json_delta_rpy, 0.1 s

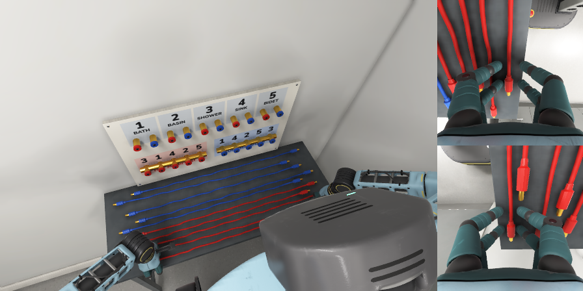R 294 -369 15, 0 0 -100, 100 1 0, 20, tips 19 -18 131, 19 18 131, -19 18 131, -19 -18 131. L 288 301 14, 1 0 -100, -100 -2 -1, 26, tips 19 22 131, 19 -20 131, -19 -20 131, -19 22 132. Base. Camera 53 144 970, 55 -18 -82, -29 -96 1

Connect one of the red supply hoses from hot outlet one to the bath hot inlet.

{"right": {"position": {"x": 0.1, "y": -0.4, "z": -0.2}, "rotation": {"roll": 0.1, "pitch": -0.1, "yaw": 0.0}, "grip": 0.10, "middle": {"middle_x": 0.0, "middle_y": -1.0, "middle_z": 0.0}}, "left": {"position": {"x": 0.1, "y": 0.3, "z": 0.0}, "grip": 0.20}}
